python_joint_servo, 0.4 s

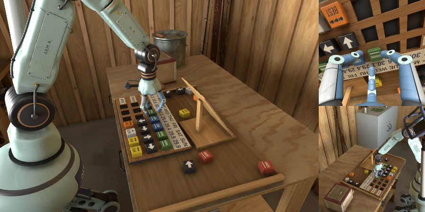R joints -20 14 120 -5 36 -21, 362 140 73, 0 1 -100, 72 70 1, 48, tips 0 -32 147, 27 16 147, -27 16 147. Torso joints 211. Base. Camera 200 -645 586, 21 82 -53, 96 -27 -4
arm.servo_j([-0.347, 0.252, 2.091, -0.086, 0.629, -0.359])
arm.gripper.move(0.048)
arm.move_thumb(0.000, -0.032, 0.147)
arm.move_index(0.027, 0.016, 0.147)
arm.move_middle(-0.027, 0.016, 0.147)
torso.move(0.211)
base.move(0.000, 0.000, 0.000)

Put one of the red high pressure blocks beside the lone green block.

arm.servo_j([-0.124, 0.164, 2.147, -0.033, 0.655, -0.558])
arm.gripper.move(0.051)
arm.move_thumb(0.000, -0.034, 0.147)
arm.move_index(0.029, 0.017, 0.147)
arm.move_middle(-0.029, 0.017, 0.147)
